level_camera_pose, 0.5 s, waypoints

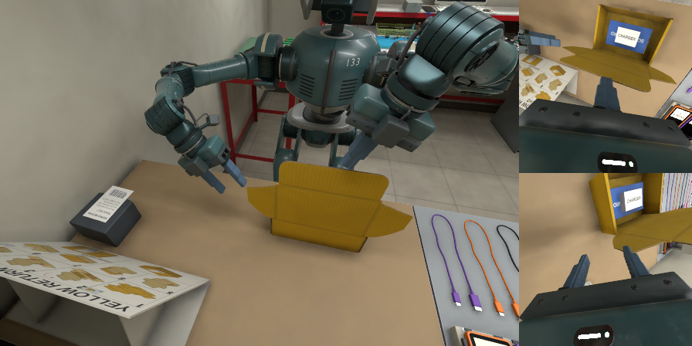R -80 430 392, 55 82 -15, 79 -57 -21, 61. L 154 290 319, -32 94 9, 91 33 -24, 0. Base. Camera 606, -2 71 71, 100 2 0
R480607348555582485579443479061 L539573330468594509591533476000 B500500500

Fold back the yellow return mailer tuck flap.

R481607346554583485580444479023 L539575330468594509591533477000
